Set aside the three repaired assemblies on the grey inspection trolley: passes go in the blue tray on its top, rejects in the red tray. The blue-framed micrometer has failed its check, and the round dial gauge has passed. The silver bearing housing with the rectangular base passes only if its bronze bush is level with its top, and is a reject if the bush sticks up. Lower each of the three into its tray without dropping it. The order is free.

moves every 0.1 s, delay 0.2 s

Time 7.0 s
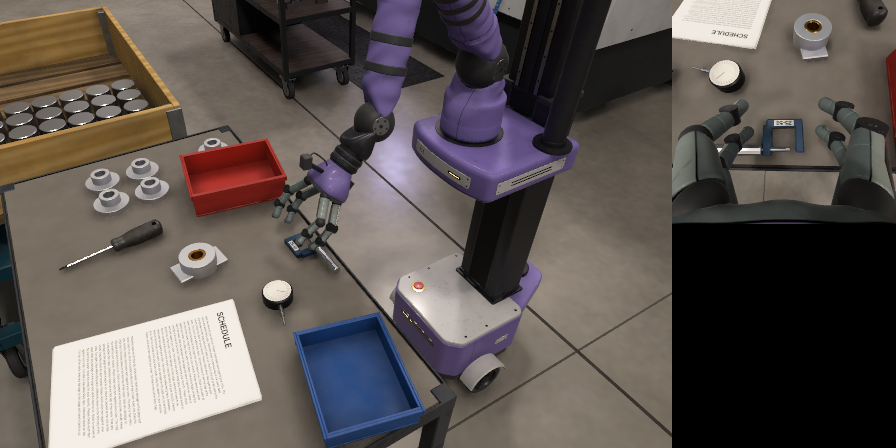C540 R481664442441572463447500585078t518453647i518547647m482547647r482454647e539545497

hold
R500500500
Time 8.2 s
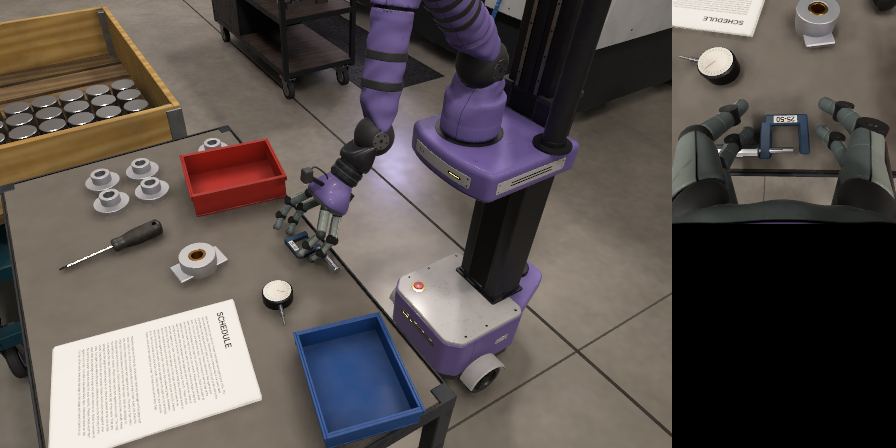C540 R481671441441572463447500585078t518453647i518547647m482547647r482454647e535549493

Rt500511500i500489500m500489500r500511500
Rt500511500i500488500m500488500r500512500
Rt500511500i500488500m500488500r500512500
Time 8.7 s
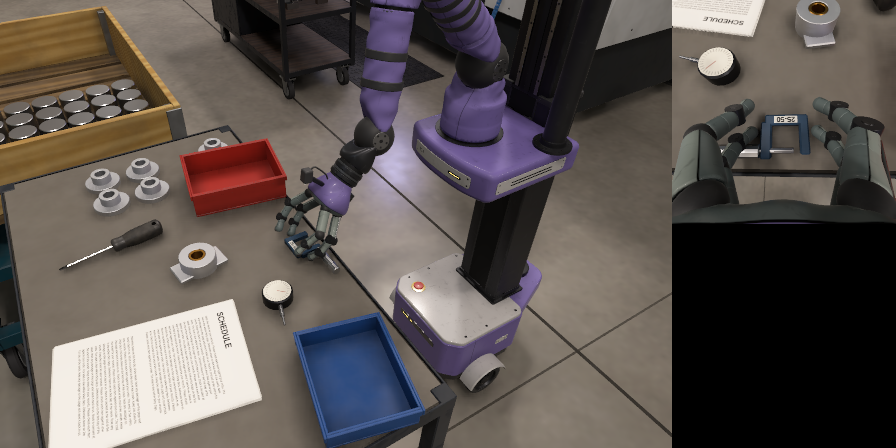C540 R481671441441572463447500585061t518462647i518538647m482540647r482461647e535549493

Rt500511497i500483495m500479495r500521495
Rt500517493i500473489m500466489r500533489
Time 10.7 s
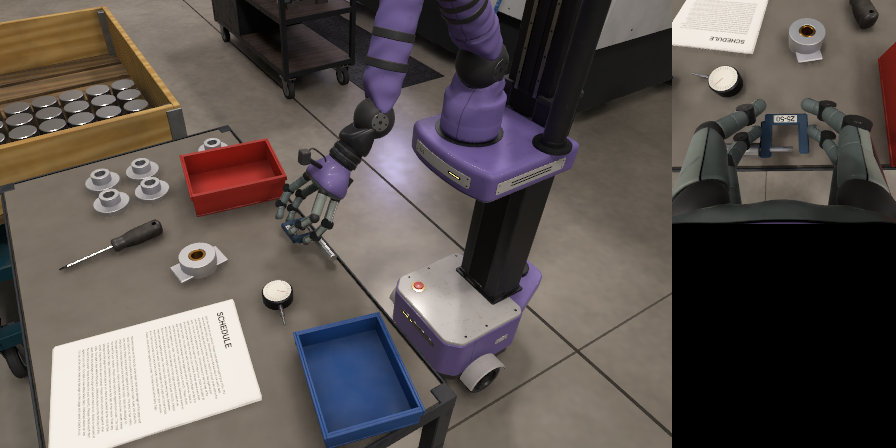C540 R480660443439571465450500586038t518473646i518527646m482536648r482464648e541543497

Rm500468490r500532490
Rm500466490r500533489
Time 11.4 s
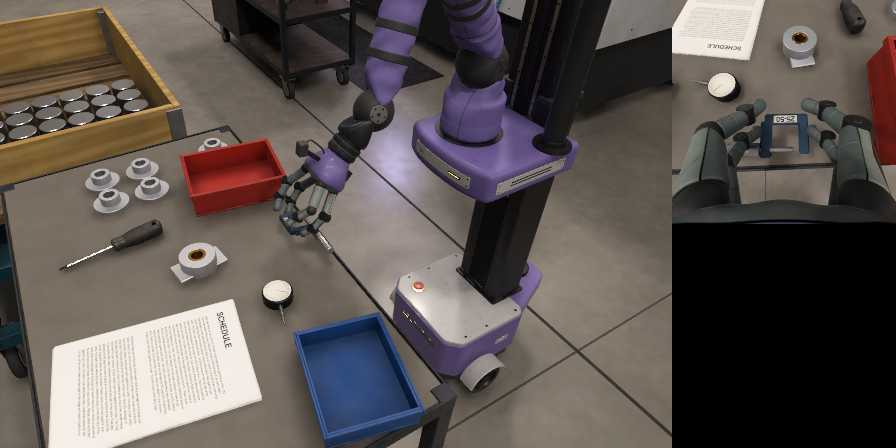C540 R479656445438572467453499588038t518473646i518527646m482535648r482465648e545541498

R479484529500518499500m500459485r500540484
R477490531500519500500m500458484r500541484
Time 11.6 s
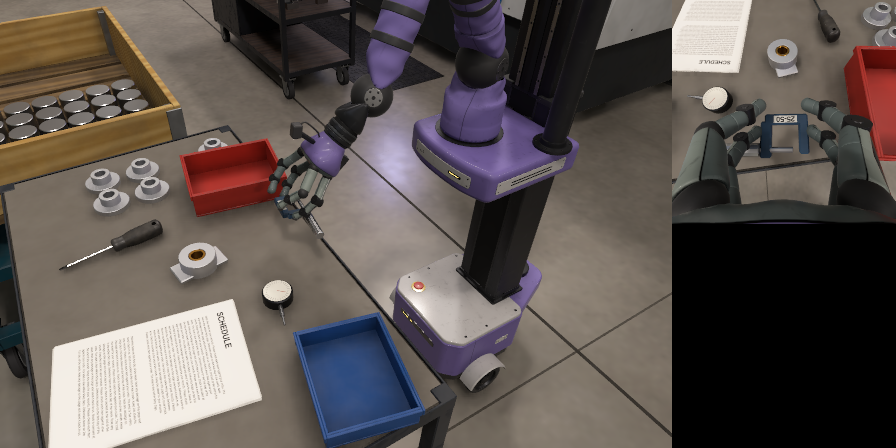C540 R476650450435571474462500593038t518473646i518527646m482535648r482465648e550538500

R477494531500519500500m500457483r500542484
R478496531500520500500m500456483
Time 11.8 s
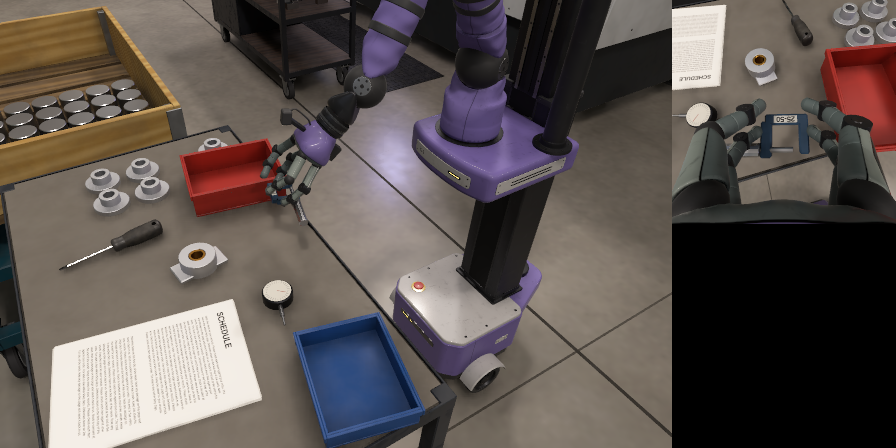C540 R470647457432572483475500597038t518473646i518527646m482535648r482465647e554537500

R478497531500520500500r500543483
R478499531500519500500r500544483
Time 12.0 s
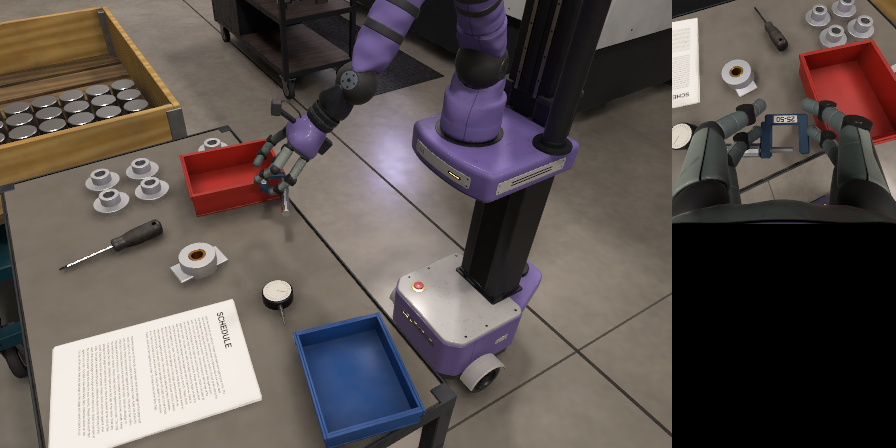C540 R465646464431572493490500599038t518473646i518527646m482535648r482465648e554537498

R477500531500519500500
R476499531500519500500
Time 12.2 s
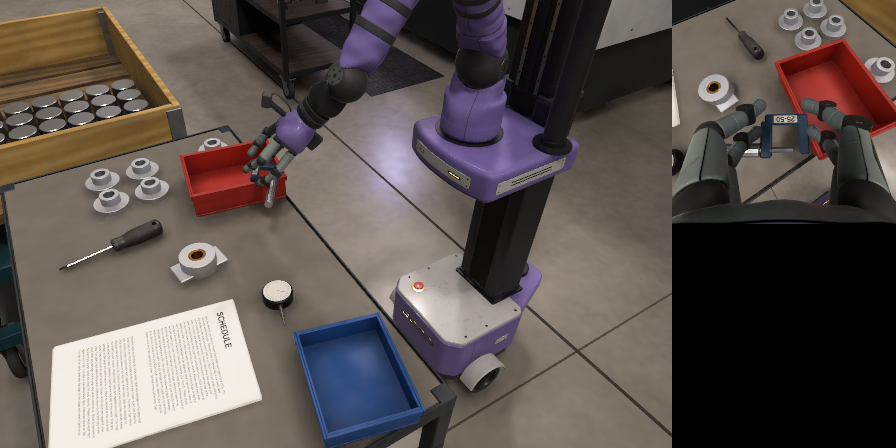C540 R461645471430572503505500600038t518473646i518527646m482535648r482465648e553538497

R477499531500519500500
R477499531500519500500
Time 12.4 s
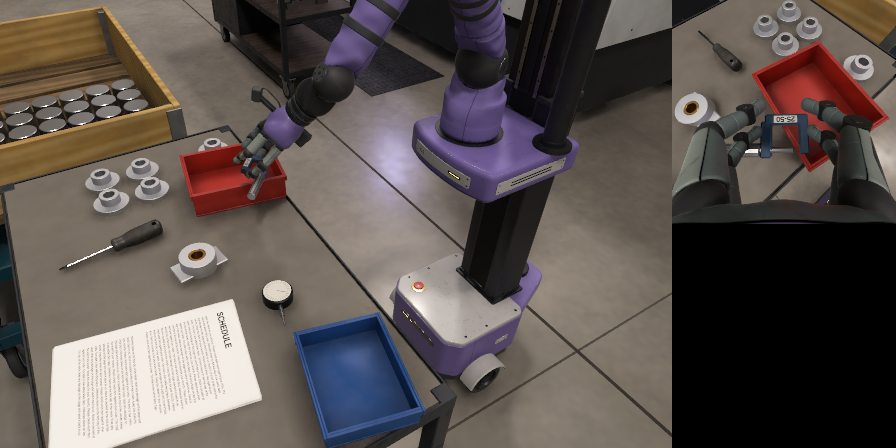C540 R455645478432572514519500598038t518473646i518527646m482535648r482465648e550540496

R477504531500519500500
R478513530500519500500
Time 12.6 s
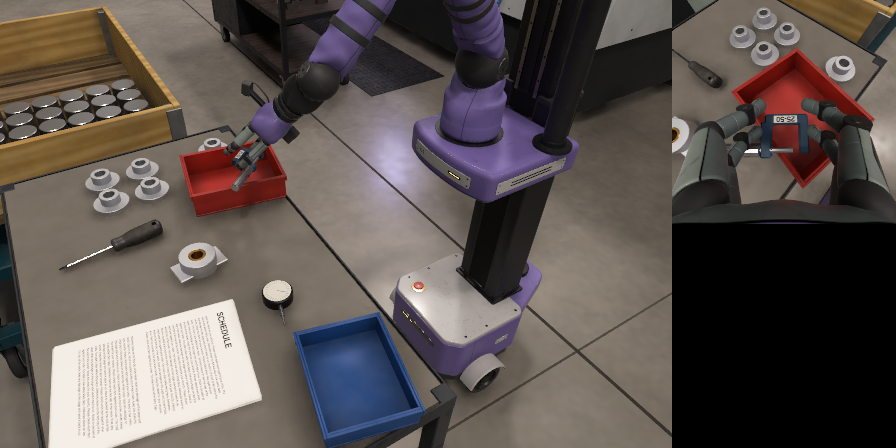C540 R450646485434572523533500594038t518473646i518527646m482535648r482465648e546541496

R482524524500515500500
R489533514500508501500
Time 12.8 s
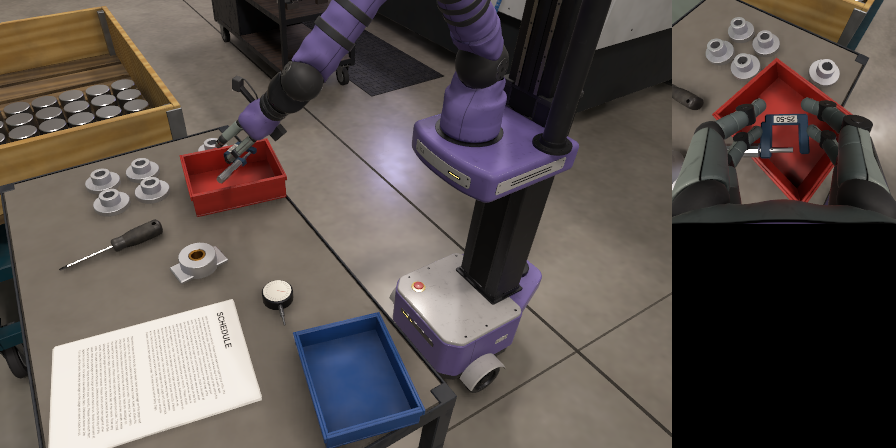C540 R445647493439572533547500588038t518473646i518527646m482535648r482465648e541544495

R496535506500504501500
R499532501
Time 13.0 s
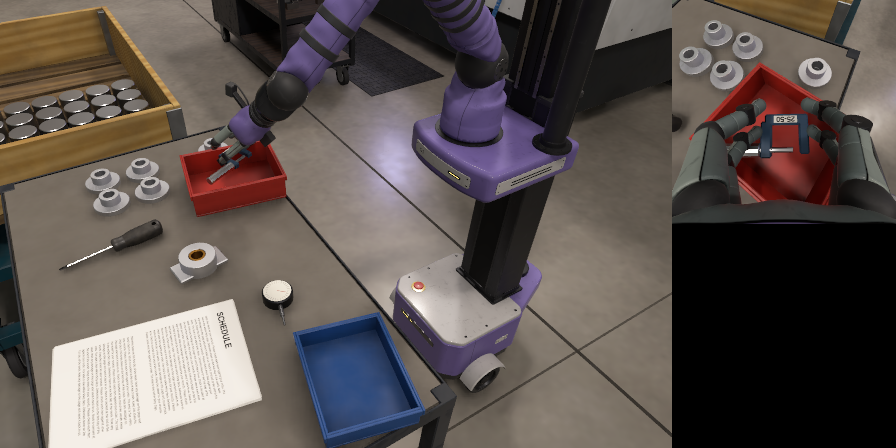C540 R442654497442572539556500583038t518473646i518527646m482535648r482465648e535549493

R500525500
R501518499
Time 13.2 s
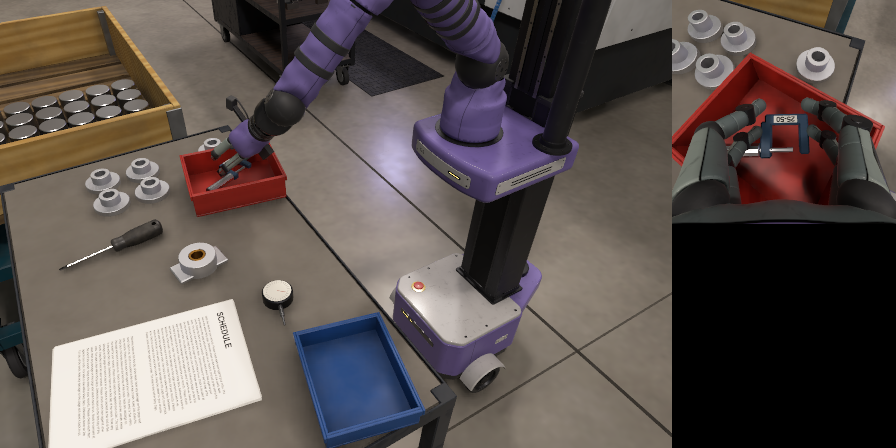C540 R441662498443572540558500582038t518473646i518527646m482535648r482465648e531554489

R501510500
R501504500
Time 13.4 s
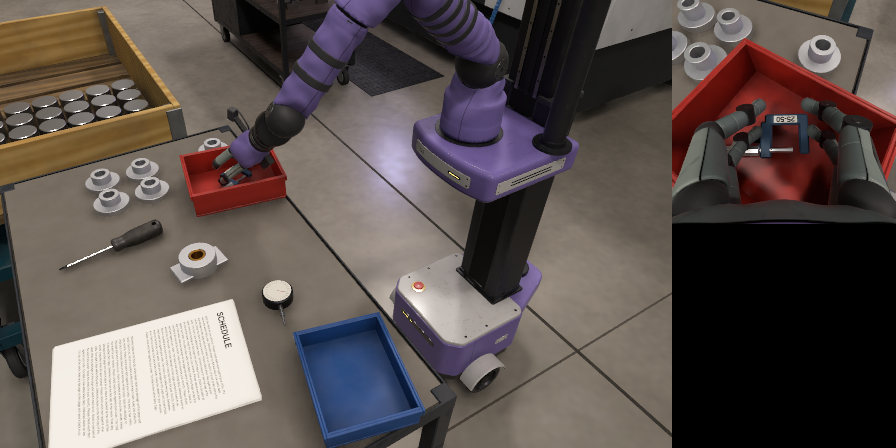C540 R441667498443571540557500582038t518473646i518527646m482535648r482465648e529558486

hold
hold
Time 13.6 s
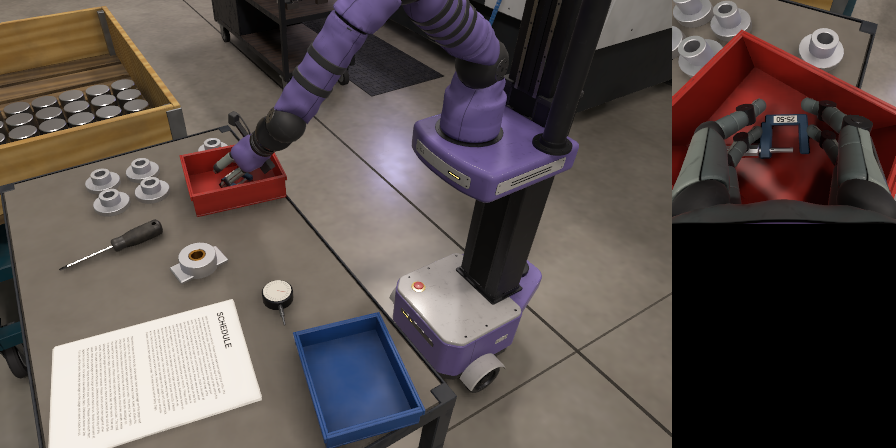C540 R441669498443571540557500582038t518473646i518527646m482535648r482465648e529560485

hold
Rt500488500i500511500m500480495r500520495
Rt500484500m500511500r500489500
Ri500512500m500512500r500488500
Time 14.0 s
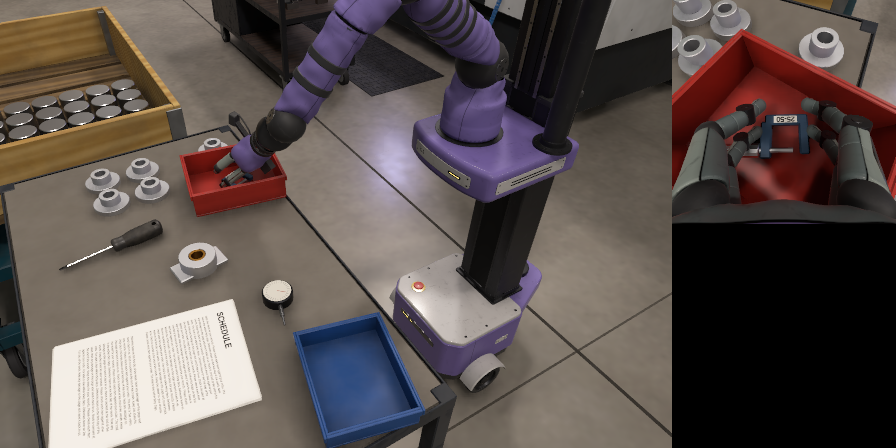C540 R441669498443571540557500582038t518473646i518527646m482535648r482465648e529560485

Ri500507500m500514500r500487500
Rm500506499r500494499
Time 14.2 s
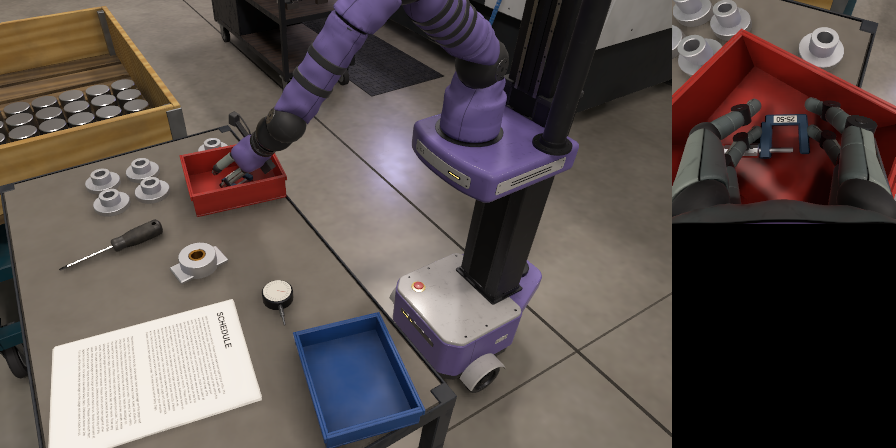C540 R441669498443572540557500582054t518464647i518534646m482536648r482464648e529560485

Rm500497499r500502499
Rm500494499r500506499
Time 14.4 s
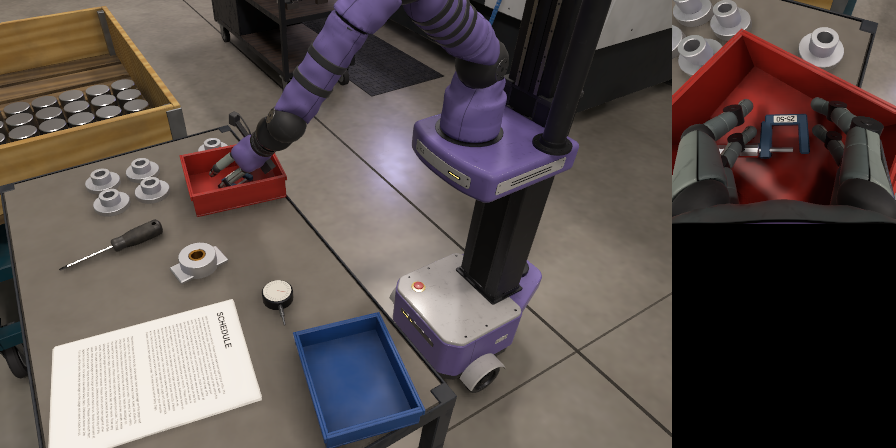C540 R441669498443572540557500582065t518458646i518539646m482545648r482455648e529560485

Rm500495500
Rm500497500
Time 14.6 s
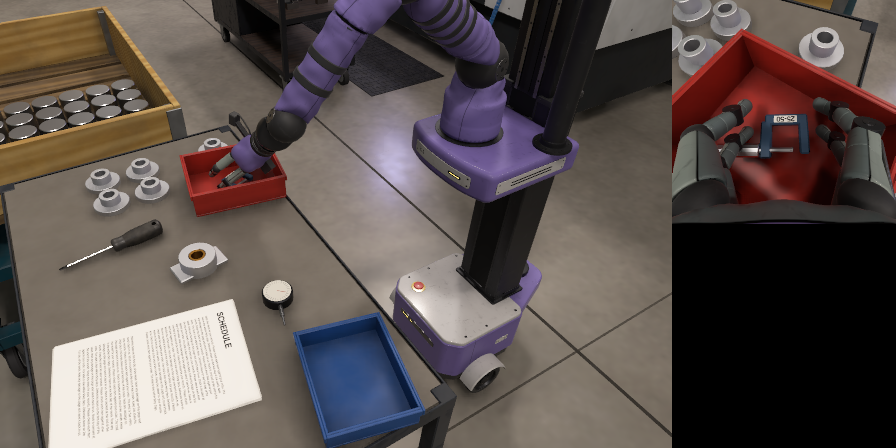C540 R441669498443572540557500582067t518457646i518540646m482546647r482454647e529560485

hold
hold
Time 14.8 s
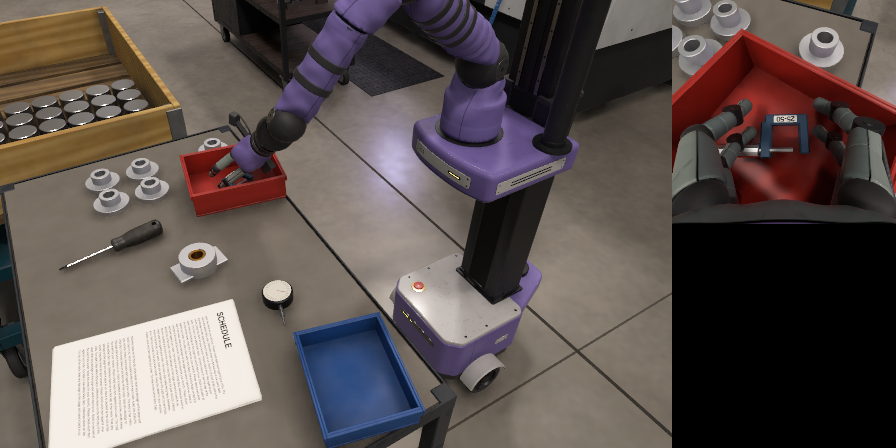C540 R441669498443572540557500582067t518457646i518540646m482542647r482458647e529560485

R500483496500496500500t500495500i500507500m500506500r500494500
R500467491500492500500t500492500i500510500m500509500r500491500
R501467487500487500500t500493500
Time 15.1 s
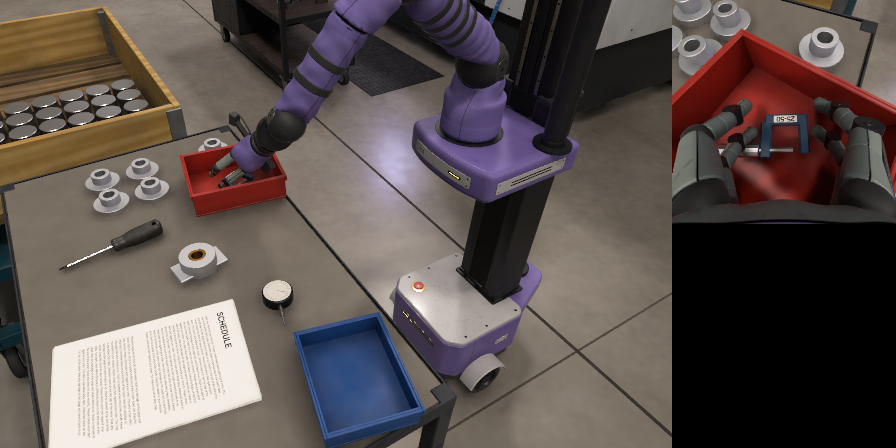C540 R441669498443572540557500582067t518457646i518540646m482541647r482458647e529560485

R501475483500483500500
R501481481500481500500
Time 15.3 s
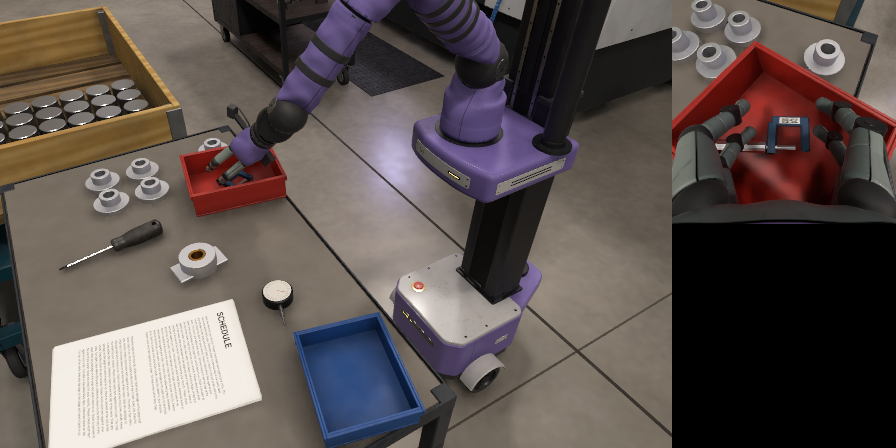C540 R441662496440571536552500585076t518453647i518545647m482546647r482454647e532555488

R501486481500481500500
R500490479500481500500
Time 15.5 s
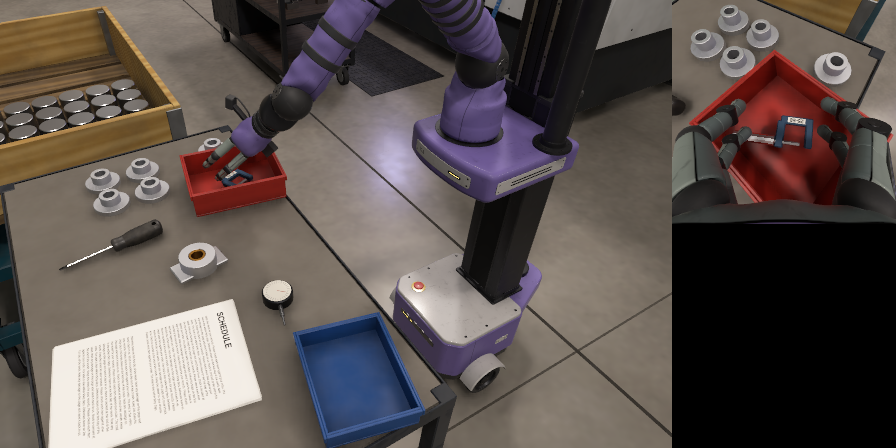C540 R441656492436571529541500591084t518450647i518550646m482550647r482450647e535550491

R499491478500481500500
R499493476500481499500
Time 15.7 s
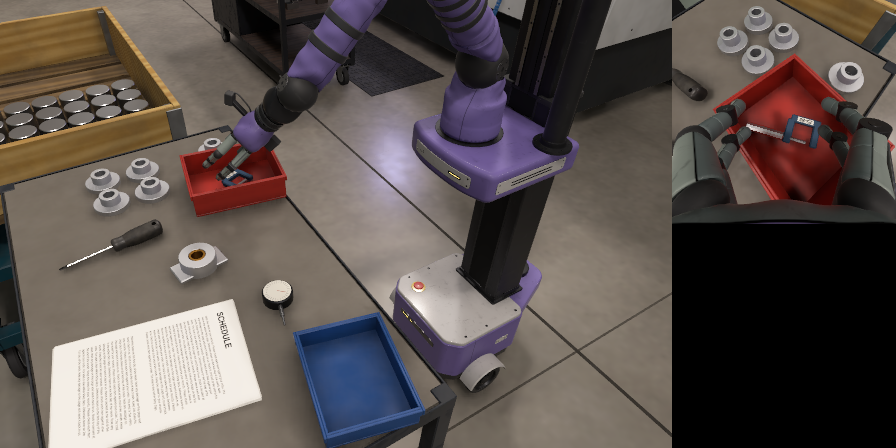C540 R441653488433571519527500596085t518450646i518550646m482550647r482450647e538548492

R498495474499481499500
R496496470499481498500
